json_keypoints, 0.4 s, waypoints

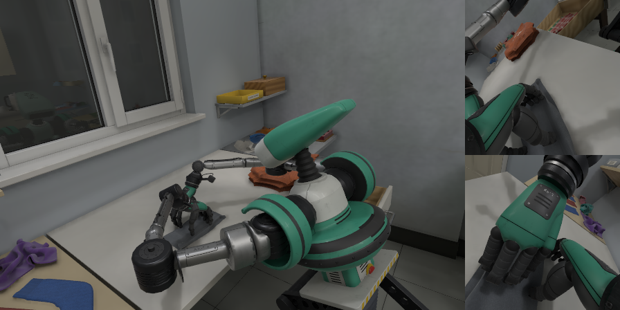R 592 172 802, -4 0 -100, -4 100 0, 73, tips 15 3 124, 21 91 125, 4 91 125, -13 92 121, -27 89 109. L 509 170 803, 7 0 -100, -8 100 0, 73, tips 15 -3 124, 21 -91 125, 4 -91 126, -13 -92 122, -28 -93 108. Base. Camera -306 691 1442, 70 -62 -35, -69 -72 -9
{"right": {"points": [597.1, 172.3, 922.1, 594.1, 125.0, 802.4, 590.6, 218.4, 802.1], "thumb": [14.5, 2.8, 124.3], "index": [21.3, 91.3, 125.3], "middle": [3.8, 91.3, 125.1], "ring": [-12.9, 91.9, 121.4], "little": [-27.0, 89.4, 109.1]}, "left": {"points": [500.2, 170.2, 922.3, 504.9, 216.8, 802.4, 512.7, 123.9, 802.9], "thumb": [14.7, -2.7, 124.4], "index": [21.4, -91.0, 125.3], "middle": [3.7, -91.0, 125.6], "ring": [-12.9, -91.5, 121.7], "little": [-27.8, -92.8, 108.0]}, "base": [0.0, 0.0, 0.000]}

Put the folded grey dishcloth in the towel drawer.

{"right": {"points": [596.9, 172.2, 914.5, 593.8, 124.9, 794.7, 590.4, 218.3, 794.4], "thumb": [14.5, 2.5, 124.3], "index": [21.3, 91.5, 125.3], "middle": [3.9, 91.5, 125.1], "ring": [-12.9, 92.1, 121.4], "little": [-28.0, 92.9, 107.6]}, "left": {"points": [500.7, 170.2, 914.9, 505.4, 217.1, 795.0, 513.3, 123.7, 795.4], "thumb": [14.8, -2.4, 124.4], "index": [21.4, -91.1, 125.3], "middle": [3.7, -91.2, 125.6], "ring": [-12.9, -91.7, 121.7], "little": [-27.9, -92.3, 108.2]}, "base": [-0.1, 0.0, 0.000]}
